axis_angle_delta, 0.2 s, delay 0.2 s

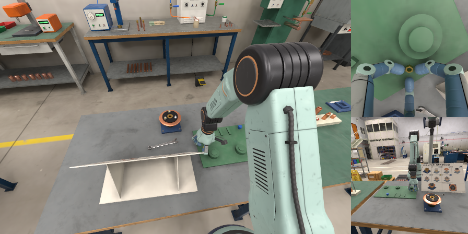R 431 -28 871, 0 0 -100, -33 94 0, 22, tips 0 -19 133, 17 10 133, -16 9 132. Base. Camera 49 195 1551, 67 -13 -73, -18 -98 0

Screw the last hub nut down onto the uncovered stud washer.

position: 0.0 0.0 0.3; gripper: 2.3; thumb: 0.0 0.0 0.0; index: 0.0 0.0 0.0; middle: 0.0 0.0 0.0
base: 0.0 0.0 0.0
